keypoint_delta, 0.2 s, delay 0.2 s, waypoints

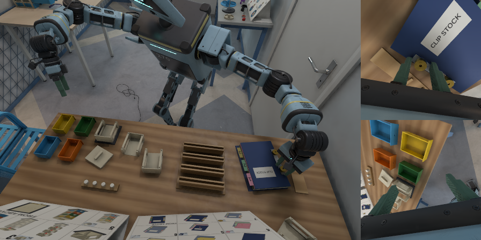R -533 621 675, 16 91 -38, -37 41 83, 100. L 439 732 342, 0 100 0, -49 0 87, 38. Base. Camera 1583, 1 78 63, 100 -2 0

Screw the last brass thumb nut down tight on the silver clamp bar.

R500500499 L500500500485500488515500512 B500500499
